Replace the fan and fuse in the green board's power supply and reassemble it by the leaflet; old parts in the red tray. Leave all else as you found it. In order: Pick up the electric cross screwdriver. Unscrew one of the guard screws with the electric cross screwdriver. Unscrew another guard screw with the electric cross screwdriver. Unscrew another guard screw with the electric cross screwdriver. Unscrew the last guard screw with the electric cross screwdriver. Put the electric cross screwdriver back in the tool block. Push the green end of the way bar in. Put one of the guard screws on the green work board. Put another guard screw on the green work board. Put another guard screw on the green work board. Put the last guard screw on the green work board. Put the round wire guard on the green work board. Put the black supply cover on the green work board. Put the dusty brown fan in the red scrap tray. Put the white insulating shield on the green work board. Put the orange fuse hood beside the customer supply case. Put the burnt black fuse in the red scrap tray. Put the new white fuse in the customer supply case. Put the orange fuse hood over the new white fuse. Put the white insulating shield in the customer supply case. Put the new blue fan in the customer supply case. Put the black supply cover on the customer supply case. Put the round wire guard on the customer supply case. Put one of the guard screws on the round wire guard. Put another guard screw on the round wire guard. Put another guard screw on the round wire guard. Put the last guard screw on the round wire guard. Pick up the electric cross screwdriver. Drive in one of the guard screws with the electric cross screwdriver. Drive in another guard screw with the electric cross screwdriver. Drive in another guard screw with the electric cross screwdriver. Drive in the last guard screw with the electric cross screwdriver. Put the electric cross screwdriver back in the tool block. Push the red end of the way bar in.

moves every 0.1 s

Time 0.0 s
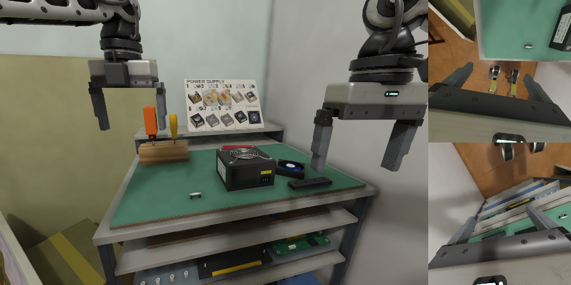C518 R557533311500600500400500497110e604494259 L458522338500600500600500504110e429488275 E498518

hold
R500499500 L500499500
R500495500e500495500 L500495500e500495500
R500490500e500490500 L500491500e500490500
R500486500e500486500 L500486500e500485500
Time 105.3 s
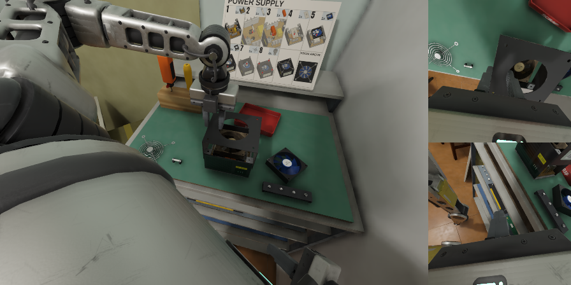C551 R535622264457563565545453576000e528597163 L501588337500600500597500475031e429524337 E544551

L497467503
L491471509
L482478518
L473484527
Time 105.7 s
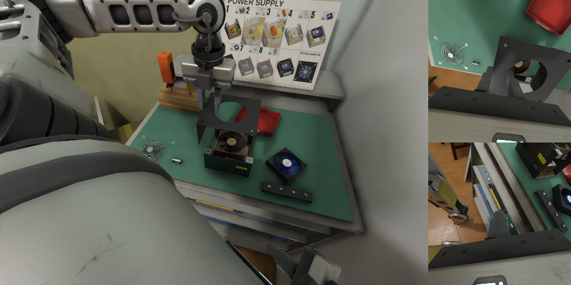C551 R535622264457563565546453576000e528596163 L498577340500600500597500474031e424523334 E544551

L468490532
L466493534
L466495534
L467496533
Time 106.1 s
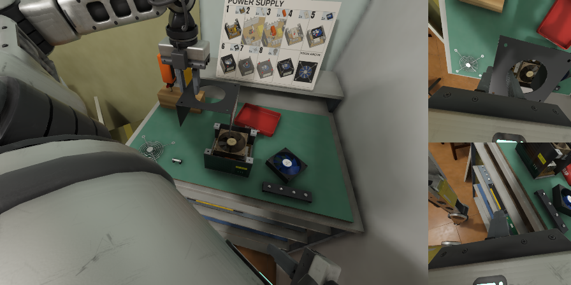C551 R535622264457563565545453576000e528596163 L482572356500600500597500474031e416527328 E544551

L470503530
L475516525
L481529520
L486539514
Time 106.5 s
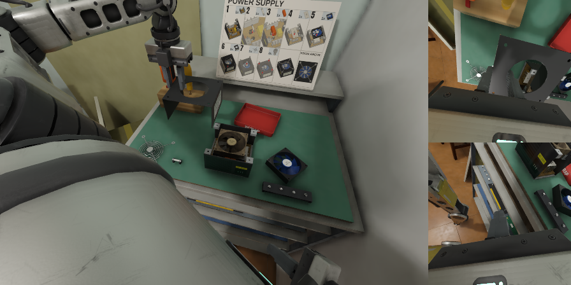C551 R535622264457563565545453576000e528596163 L470579368500600500597500475031e412529325 E544551

L491542508
L495541504
L498534502
L500526500
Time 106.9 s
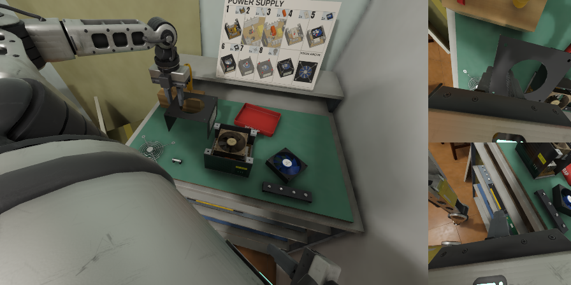C551 R535622264457563565545453576000e528596163 L467597370499600500597501475031e412530325 E544551

L500516500
hold
hold
L501499499500499499500
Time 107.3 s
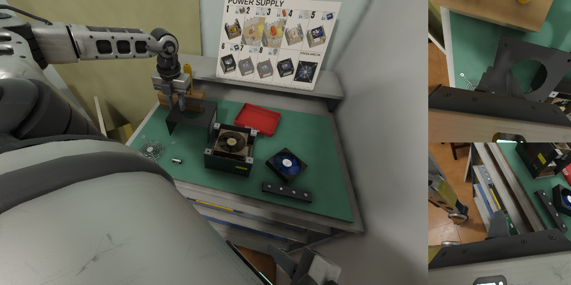C551 R535622264457563565545453576000e528596163 L467601370500600500597500475031e413530326 E544551

hold
L500499500
hold
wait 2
L500501500500501499500
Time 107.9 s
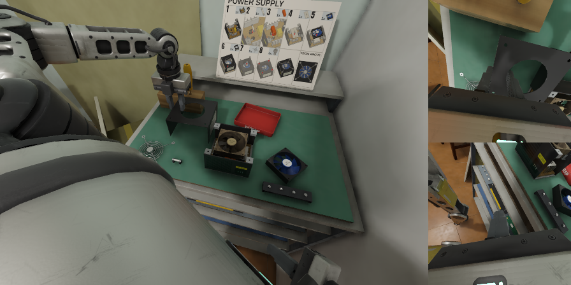C551 R535622264457563565545453576000e528596163 L467601370500600500597500475031e413530326 E544551

L500503500
L500505500
L500507500
hold
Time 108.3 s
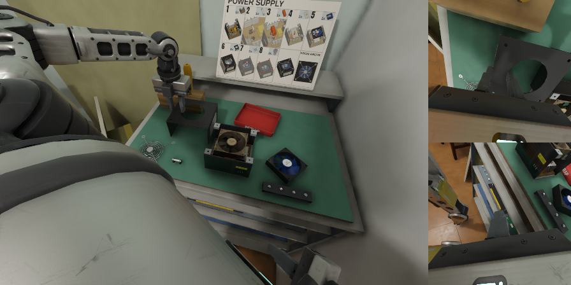C551 R535622264457563565545453576000e528596163 L467604370500600500597500475031e413531326 E544551

L500501499
hold
hold
L500500500500500500540
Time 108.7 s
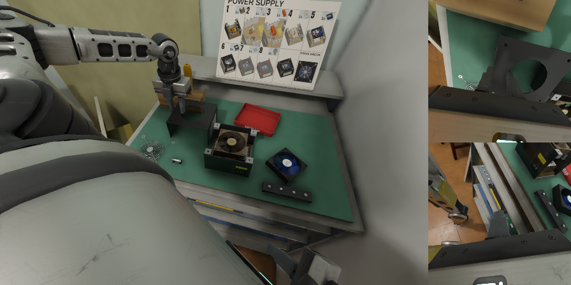C551 R535622264457563565545453576000e528596163 L467604370500600500597500474031e413531326 E544551

L500500500500500500540
L500500500500500500540
L500500500500500500540
L500500500500500500536
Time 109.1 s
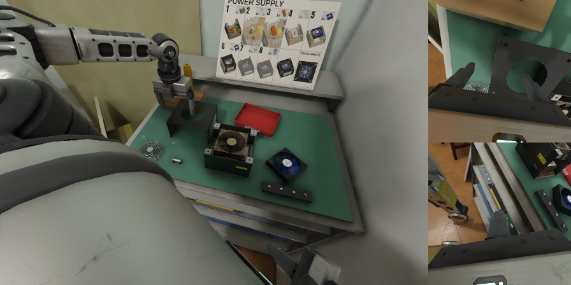C551 R535622264457563565545453576000e528596163 L467604370500600500597500474108e413531326 E544551

hold
L500499500
L500493500
L502487499
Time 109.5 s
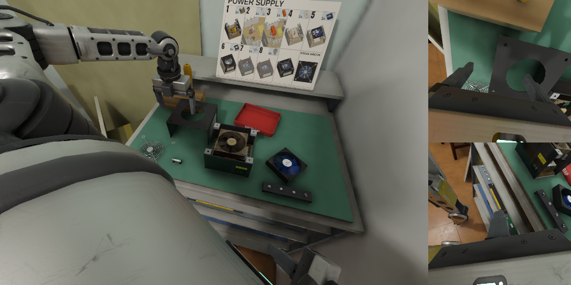C551 R535622264457563565545453576000e528596163 L467602370500600501597500474108e413531326 E544551

L508484494
L516484488
L526488480
L534493474
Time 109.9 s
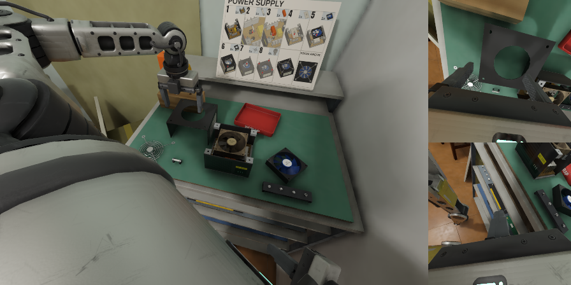C551 R535622264457563565545453576000e528596163 L476596364500600501597500474108e414530327 E544551

L538498471
L538501471
L538502471499500499500
Re500500501 L538502471e526494516
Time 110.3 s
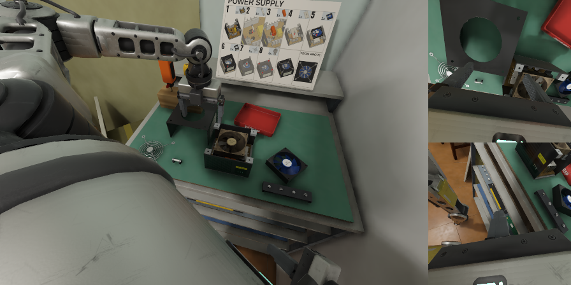C551 R535622264457563565545453576000e528596163 L493597350500600500597500475108e422529333 E544551

L538503470
L537503471
L535505473
L532505476
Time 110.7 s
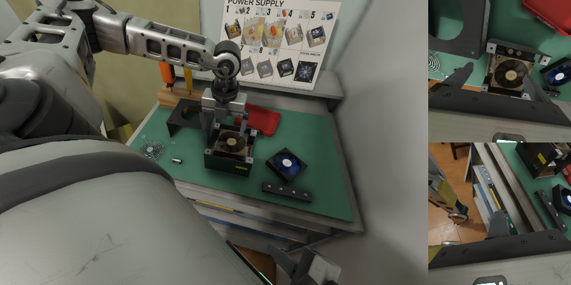C551 R535622264457563565545453576000e528596163 L509598338500600500597500475108e437527340 E544551

L524505481
L516505488
L508504494
hold
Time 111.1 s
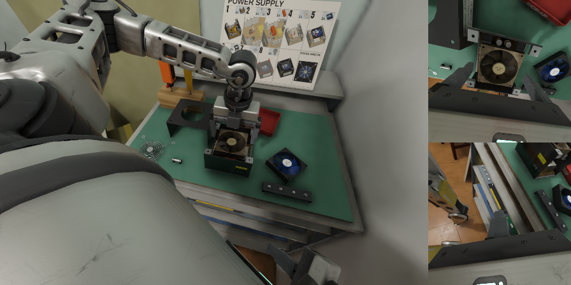C551 R535622264457563565545453576000e528596163 L515600333500600500597500475108e445528343 E544551

L500500500
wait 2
L499503500
L499506500500500501500
L499510500
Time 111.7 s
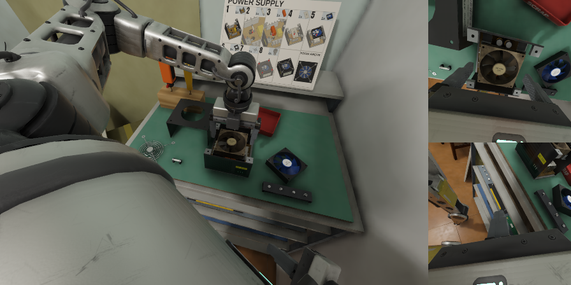C551 R535622264457563565545453576000e528596163 L515601333500600500597500475108e446528343 E544551

L500512500
L500512500
L500510500
L500506500e502500501
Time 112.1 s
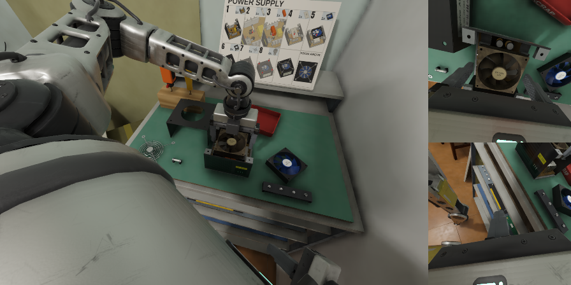C551 R535622264457563565545453576000e528596163 L515607333500600500597500474108e447530343 E544551

L500502500e500497501
hold
hold
L500500500500500500460
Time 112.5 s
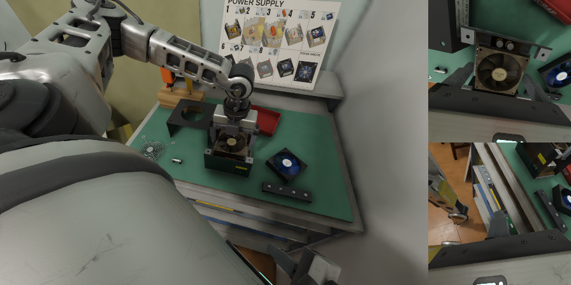C551 R535622264457563565545453576000e528596163 L515607333500600500597500474108e447529343 E544551

L500500500500500500460
L500500500500500500460
L500500500500500500490
L500499500500500500490
L500492500500500500490
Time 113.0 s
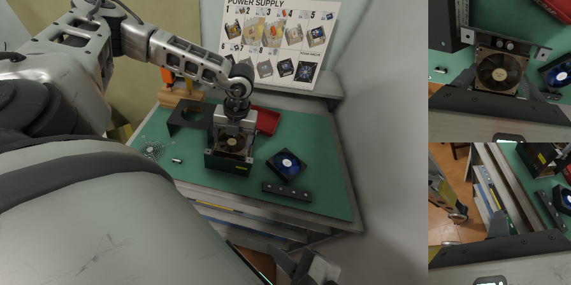C551 R535622264457563565545453576000e528596163 L515607333500600500597500474091e447529343 E544551

L500484500
L500480500
L501478501
L505477506500501500500
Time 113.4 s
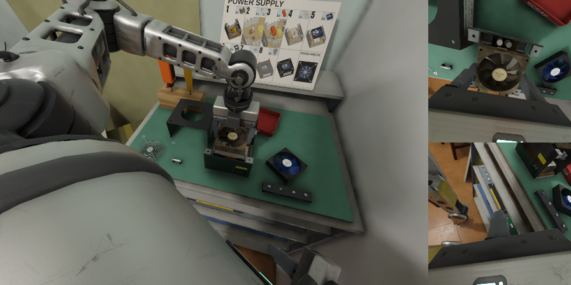C551 R535622264457563565545453576000e528596163 L515599333500600500597500474091e445527343 E544551

L511479513500502500500
L519487524500504500500
L526495534500505500500
L528503538500505500500e531500504
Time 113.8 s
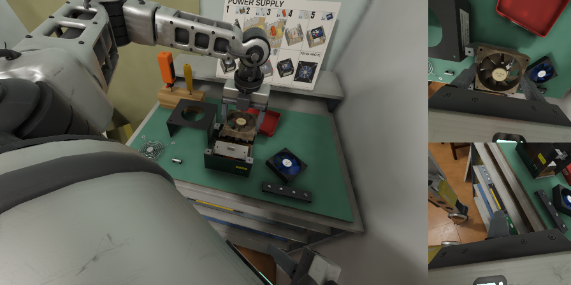C551 R535622264457563565545453576000e528596163 L523593343500600499595500469091e452525344 E544551

L529508538501506500500e532502503
L529512538501506500500e533505501
Re501500500 L529514538501506499500e536508500
L529516538501506499500
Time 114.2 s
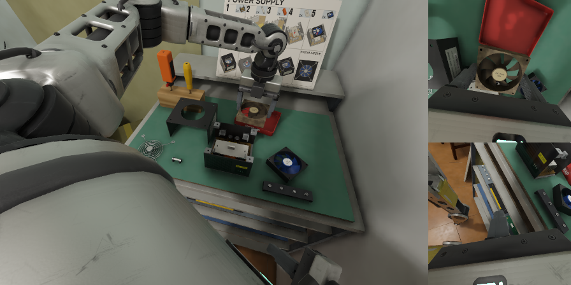C551 R535621264457563565546453576000e528597163 L536597360500600499592500461091e467527344 E544551

L527519536501505500500
L524524531501504500500
L520526526501504499500
L513524517
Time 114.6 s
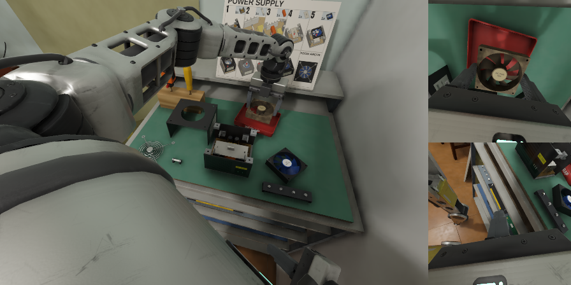C551 R535622264457563565546453576000e528596163 L546607374500600499589500454091e484535341 E544551

L506520509501501500500
L502511504
L501504501
hold
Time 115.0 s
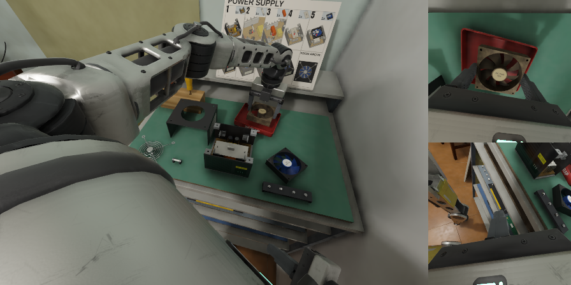C551 R535622264457563565545453576000e528596163 L548613376500600500589500454091e489539339 E544551

hold
hold
L500501499500501500500
L501504499
L501509499
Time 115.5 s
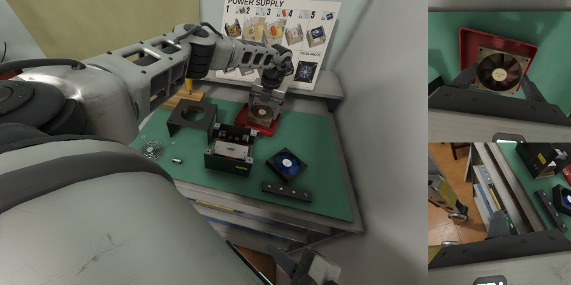C551 R535622264457563565545453576000e528596163 L548614376500600500588500453091e489539339 E544551

L501512499
L500513500
L500513500
L500508500
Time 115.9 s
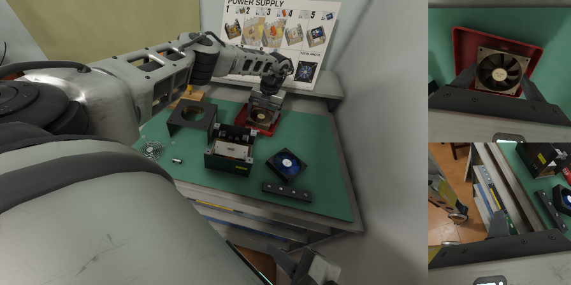C551 R535622264457563565545453576000e528596163 L548620376500600500588500453091e491543337 E544551

hold
hold
L500500500500500500517
hold
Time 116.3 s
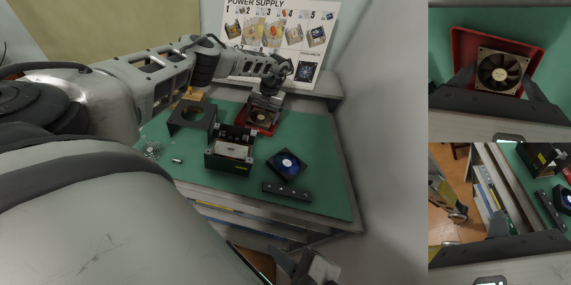C551 R535622264457563565545453576000e528596163 L548620376500600500588500453108e491543337 E544551

hold
hold
L500499500
L500490500
L499480499500499500500
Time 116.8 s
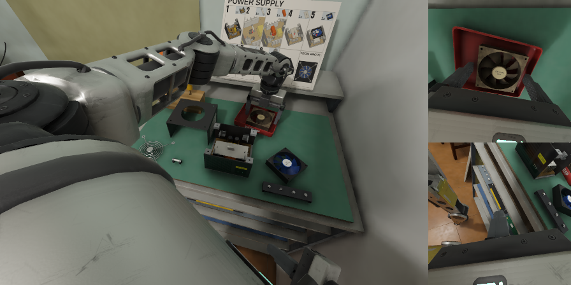C551 R535622264457563565545453576000e528597163 L548617376500600500588500453108e491542338 E544551

L496474496500495500500
L493474491500489500500
L490479488500485500500
L489485486499483500500
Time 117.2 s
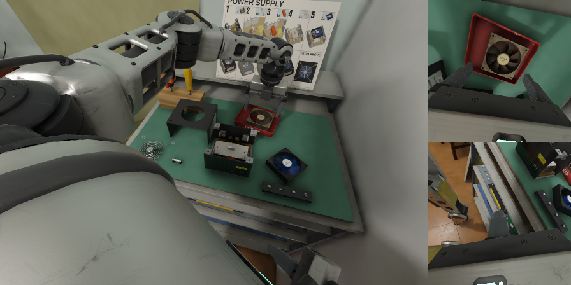C551 R535622264457563565545453576000e528596163 L545607372500600501595500469108e483535342 E544551

L489489485499482500500
L488491485500482500500
L488492485500482500500e482489504
L488494485499482500500
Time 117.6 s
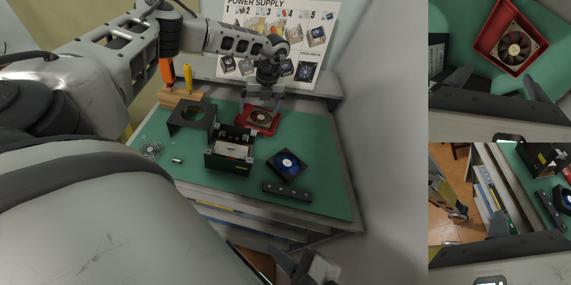C551 R535622264457563565545453576000e528596163 L540603365500600501600500497108e474530344 E544551

L489494485499482500500
L489495485500482500500
L489495486500482500500
L489496486500482500500
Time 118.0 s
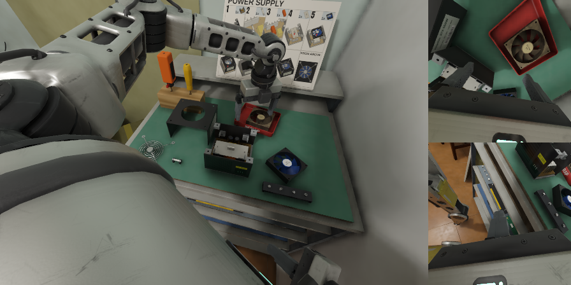C551 R535622264457563565545453576000e528597163 L535601358500600501597499524108e467528345 E544551

L489496485499482500500
L488496485499482500500
L488497485500482500500
L488497485500482501500
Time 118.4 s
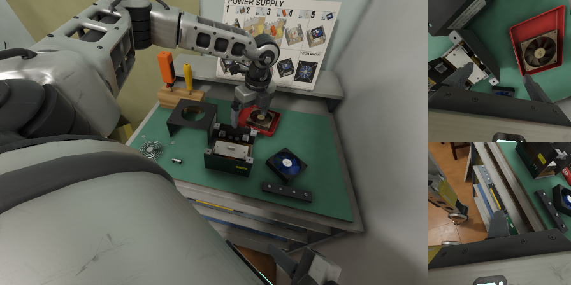C551 R535622264457563565545453576000e528597163 L530599352501600500587499550108e460527345 E544551

L489497485500482501500
L489498486500482500500
L488498485499482500500
L488498485499482500500e489497499
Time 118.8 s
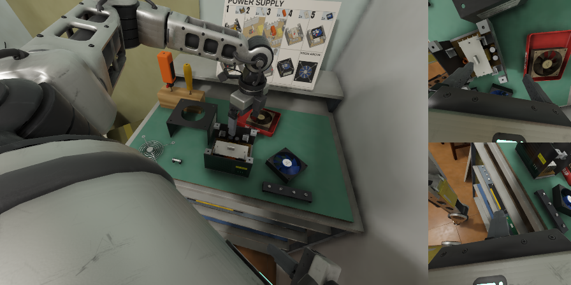C551 R535622264457563565545453576000e528597163 L524598345500600500569500572108e455526344 E544551

Re500500501 L489498485500482500500e489496498
L489500485500482500500e490497498
L488500485500482500500
L489499486500482500500
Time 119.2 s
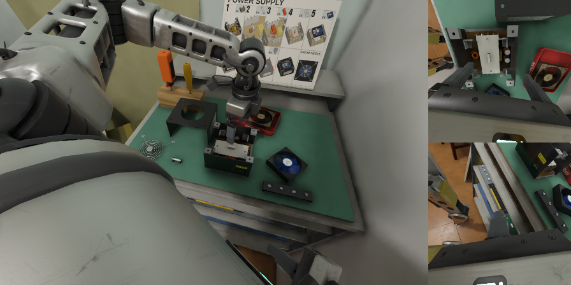C551 R535621264457563565546453576000e528597163 L519597338500600501547499588108e450524343 E544551

L489502487500483500500
L490505488499485500500
L493508490499489500500
L495509493500493500500
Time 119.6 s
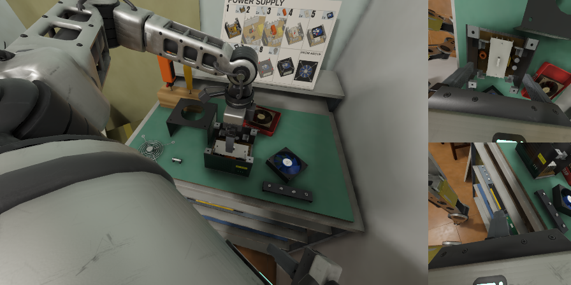C551 R535621264457563565545453576000e528597163 L516599334501600500528500596108e446525343 E544551

L497506496500496500500
hold
hold
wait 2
L500503501500500501460
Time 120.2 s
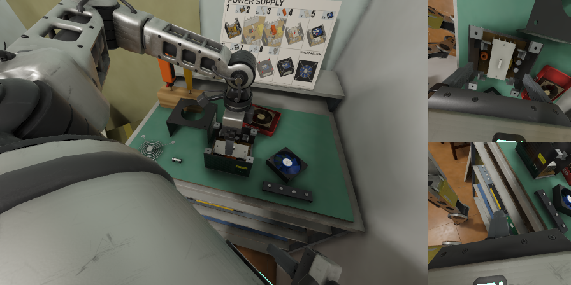C551 R535621264457563565545453576000e528597163 L515600333500600500526500597108e446526343 E544551

L500508501500499501460
L500519500500499500460
L500527500500500500460
L500525500500500500463
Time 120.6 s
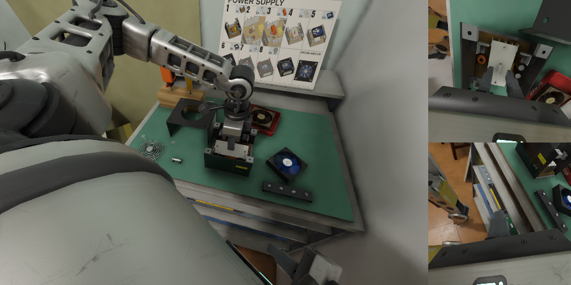C551 R535621264457563565545453576000e528597163 L515608333500600500525500597028e448529343 E544551

L500518500
L500510500
L500503500
hold
hold
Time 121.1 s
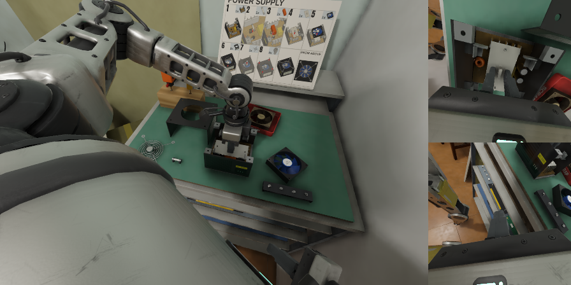C551 R535621264457563565545453576000e528597163 L515613333500600500525500597019e449531343 E544551

L500500500500500500480
hold
hold
hold
L500498500
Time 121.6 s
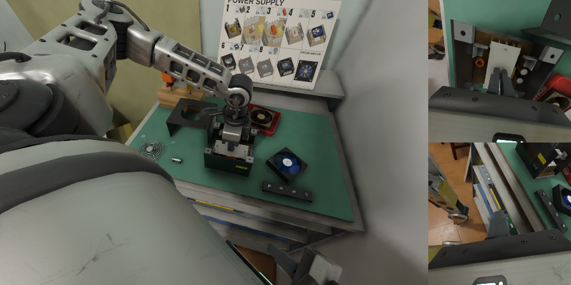C551 R535621264457563565545453576000e528597163 L515613333500600500525500597005e449531343 E544551

L500487500
L500475500e494489499
Re500497499 L500469500e494485499
L501469501
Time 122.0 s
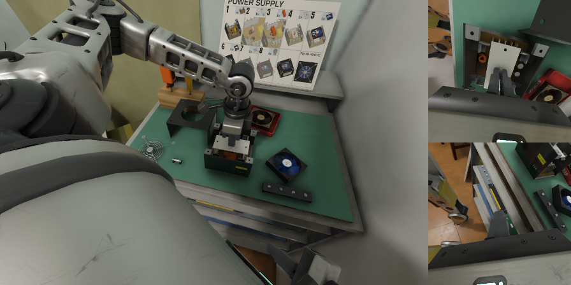C551 R535622264457563565545453576000e528597163 L515605333500600500525500597005e447528343 E544551

L508472502
L517477503
L530486506
L540495509
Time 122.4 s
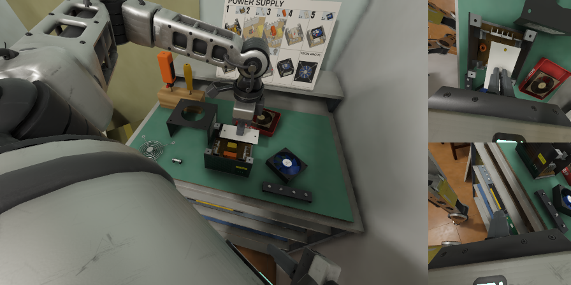C551 R535622264457563565545453576000e528596163 L523595335500600500525500597005e453524344 E544551

L545502510
L547507511
L547510510
L546511510
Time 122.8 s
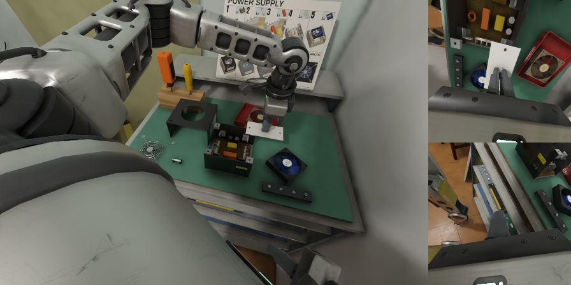C551 R535622264457563565545453576000e528596163 L543597339499600499525501597005e473526344 E544551

L545514510e545507490
L544517510
L543520511
L540525510
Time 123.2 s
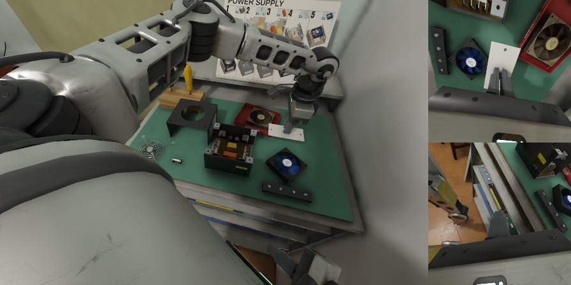C551 R535622264457563565545453576000e528596163 L560603343499600499525501597005e493531338 E544551

L533529508
L525532506501501499500
L515528504
L506522503
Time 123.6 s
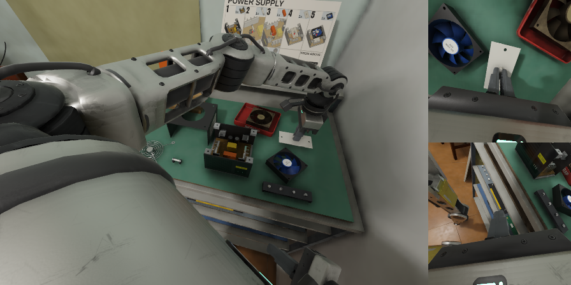C551 R535622264457563565546453576000e528596163 L573615346499600499525501597005e507541328 E544551

L501512502
hold
hold
hold
hold
